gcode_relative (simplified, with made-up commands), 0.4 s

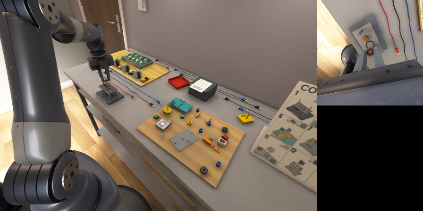R 471 315 118, -1 -1 -100, 94 -33 0, 21. Base. Camera 99 -297 522, 60 44 -67, 59 -81 0

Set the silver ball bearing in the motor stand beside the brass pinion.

G91 G1 X0.8 Y0.5 Z-27.0 A0.1 B-0.2 C0.5 S0.0
